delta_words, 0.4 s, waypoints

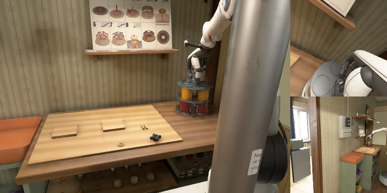R 263 259 1044, -1 100 0, -11 0 99, 14, tips 24 42 153, 25 94 154, 9 62 101, -14 57 90, -30 56 81. Base. Camera 443, 0 32 95, 100 -1 0

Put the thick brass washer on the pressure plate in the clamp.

R left 126 down 16 near 74 ccw 28 open 10t499492502i499505502m500500505r500500504l500499504 B500500500
